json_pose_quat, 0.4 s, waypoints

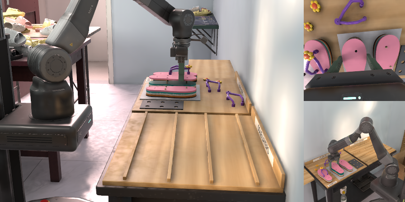R 497 292 67, 0 0 -100, 0 -100 0, 75. Base. Camera 531 -1320 459, -9 95 -30, 100 9 -1
{"arm": {"position": [0.497, 0.292, 0.067], "rotation": [0.001, -1.000, 0.000, 0.000], "gripper": 0.075}, "base": [0.000, 0.000, 0.000]}

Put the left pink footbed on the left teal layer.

{"arm": {"position": [0.496, 0.291, 0.064], "rotation": [0.000, -1.000, 0.002, 0.000], "gripper": 0.069}}
